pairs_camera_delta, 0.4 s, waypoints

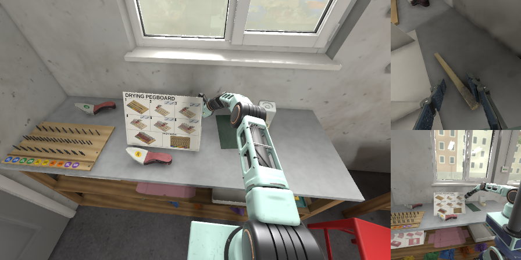R -33 -90 1053, -66 27 70, 36 -71 61, 52. Base. Head 6 49. Camera 761, 0 -66 -75

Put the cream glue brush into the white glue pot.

position x=+0 y=+2 z=+2 rotation rx=+0.0 ry=+0.1 rz=+0.0 | head pan=-0.2 tilt=-0.1
